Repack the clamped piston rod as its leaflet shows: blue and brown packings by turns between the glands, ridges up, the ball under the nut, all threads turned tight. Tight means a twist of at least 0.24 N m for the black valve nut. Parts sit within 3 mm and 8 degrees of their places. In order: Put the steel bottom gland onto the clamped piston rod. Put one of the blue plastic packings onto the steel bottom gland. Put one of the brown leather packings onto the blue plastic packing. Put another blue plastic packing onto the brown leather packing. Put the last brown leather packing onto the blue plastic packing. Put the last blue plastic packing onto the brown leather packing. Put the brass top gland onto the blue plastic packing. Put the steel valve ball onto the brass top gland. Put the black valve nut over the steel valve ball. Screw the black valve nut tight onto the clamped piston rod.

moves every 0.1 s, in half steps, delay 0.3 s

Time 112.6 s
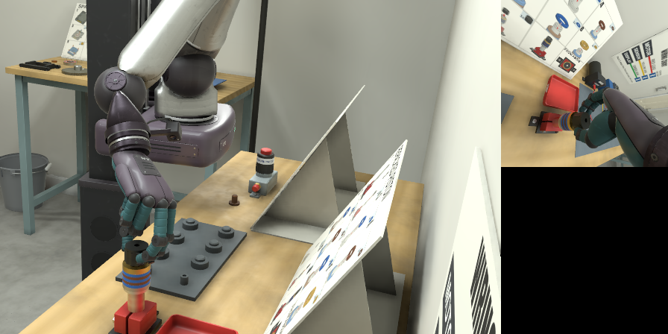C519 R466598431481595476575498433030t515523624i523568625m506567625r490543556l478542551e493487508

R496498498526466485500t500497500m500505500r500498507l501498506e481538450
R496498500528466486500l500500503
R496498500527462488500r500500504l500500503
R497498501520440494500r500500502l500500502
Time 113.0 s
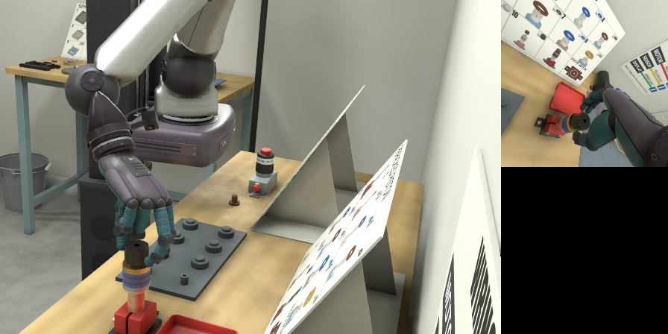C519 R466598431492599486585499448047t515515624i523577626m506578626r490542559l478541554e489490502

R498498504512416497500r500500502
R498498504504398500500
R498500505503390499500l500500501e480554452
R498500505500386500500r500500501
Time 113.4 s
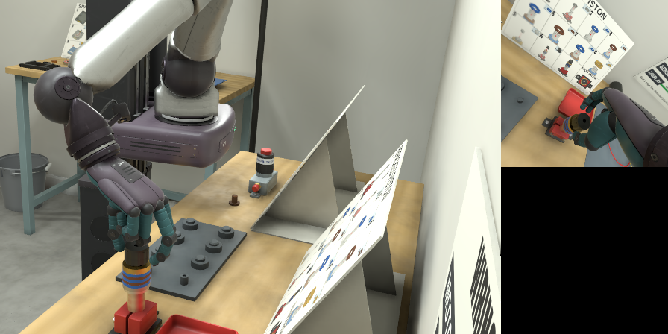C519 R466598431499600498596500471047t515516624i523577626m506578625r490541564l478540558e486497494

R498500505502386501500
R498500504503386499500l501499501e479538473
R498500504503392499500e467524481
R497498501501422498500
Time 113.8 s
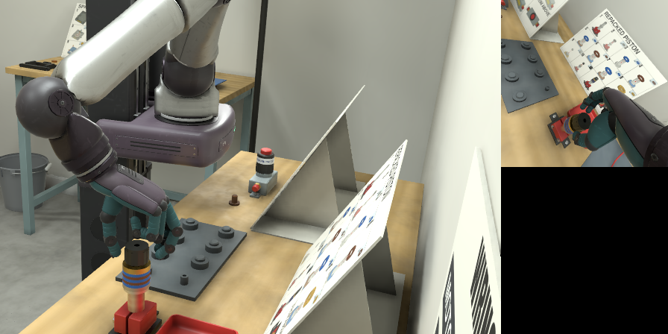C519 R466598432500600499595501531047t515516624i523577626m506578625r490541566l478540559e482505487

R497496501500456500500
hold
hold
R499500502500498500500
